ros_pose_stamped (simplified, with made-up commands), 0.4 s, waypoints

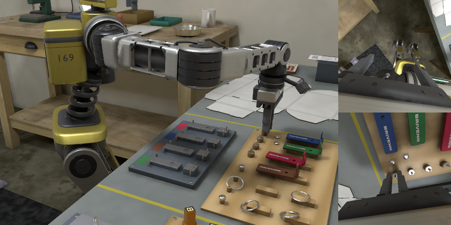R 453 -346 27, 0 0 -100, -68 -74 0, 15. L 180 214 303, 0 0 -100, 0 -100 0, 110. Base. Camera -52 -1162 457, 24 89 -39, 96 -26 0
right_pose: {position: {x: 0.4531, y: -0.3456, z: 0.0269}, orientation: {x: 0.932, y: -0.364, z: 0.001, w: 0.001}}
right_gripper: {position: 0.0153}
left_pose: {position: {x: 0.1799, y: 0.2140, z: 0.3027}, orientation: {x: 1.000, y: 0.000, z: 0.000, w: 0.000}}
left_gripper: {position: 0.1100}
base: {forward: 0.0000, left: 0.0000, turn_left: 0.000}

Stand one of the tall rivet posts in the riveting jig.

right_pose: {position: {x: 0.4531, y: -0.3455, z: 0.0267}, orientation: {x: 0.932, y: -0.364, z: 0.001, w: 0.002}}
right_gripper: {position: 0.0003}
left_pose: {position: {x: 0.1799, y: 0.2142, z: 0.3026}, orientation: {x: 1.000, y: 0.000, z: 0.000, w: 0.000}}
